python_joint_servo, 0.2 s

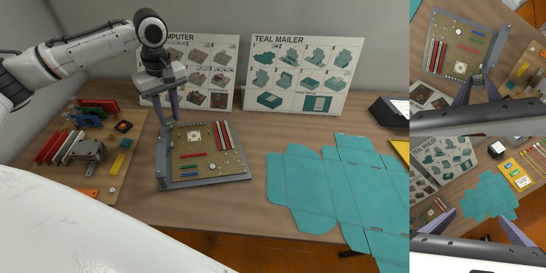R joints 120 56 -69 126 -72 107 -85, 369 -219 389, 42 3 -91, -34 -92 -19, 128. L joints 76 55 -70 101 84 -100 -77, 464 296 137, -1 0 -100, -86 51 1, 37. Torso joints 385. Base. Camera 140 31 530, 59 26 -77, 40 -92 0
right.servo_j([2.091, 0.985, -1.204, 2.191, -1.260, 1.868, -1.477])
right.gripper.move(0.128)
left.servo_j([1.318, 0.964, -1.217, 1.759, 1.460, -1.744, -1.350])
left.gripper.move(0.037)
torso.move(0.385)
base.move(0.000, 0.000, 0.000)

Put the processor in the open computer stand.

right.servo_j([2.092, 0.985, -1.204, 2.192, -1.259, 1.868, -1.476])
left.servo_j([1.313, 0.868, -1.238, 1.681, 1.419, -1.715, -1.546])
left.gripper.move(0.033)
